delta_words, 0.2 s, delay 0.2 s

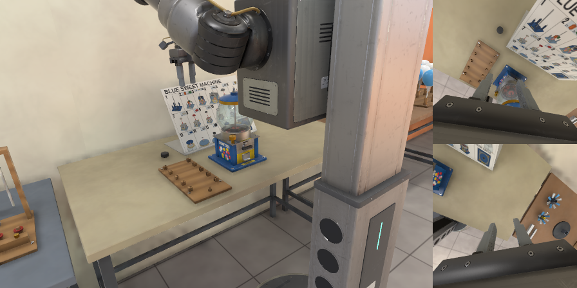R 365 115 1280, -3 98 20, 24 -19 95, 37. L -120 182 1088, 1 100 0, 58 0 81, 50. Base. Camera 497, -2 37 93, 100 7 0

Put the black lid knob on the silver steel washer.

R right 0 L left 67 down 77 away 2 ccw 32
